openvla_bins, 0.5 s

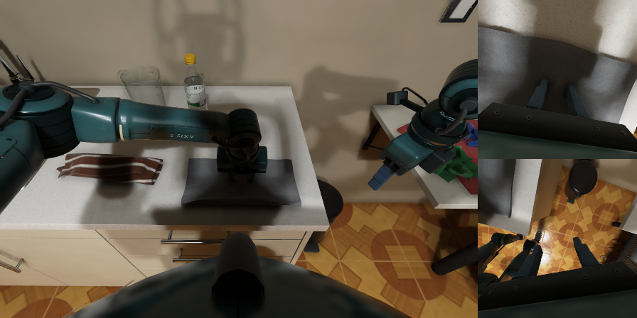R 302 35 460, -1 60 80, 87 -38 30, 61. L 7 49 601, 0 50 87, 100 2 -1, 38. Base. Head 0 48. Camera 1408, 0 -67 -74

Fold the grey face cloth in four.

128 128 128 128 128 128 140 127 128 128 127 128 128 76 128 128 128 128 128
